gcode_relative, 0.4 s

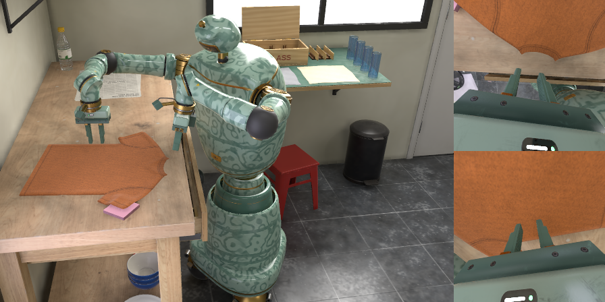R 569 -173 942, -1 0 -100, 76 -65 -1, 30. L 425 102 987, 16 -13 -98, -67 -74 -1, 34. Base. Camera 1245 1217 1737, -60 -63 -49, -73 68 1

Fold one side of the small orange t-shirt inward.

T1 G91 G1 X4.9 Y-8.4 Z-1.6 A0.0 B0.1 C-5.3 S29.5
T2 G91 G1 X-2.4 Y-17.3 Z-4.0 A0.5 B0.5 C0.0 S34.4
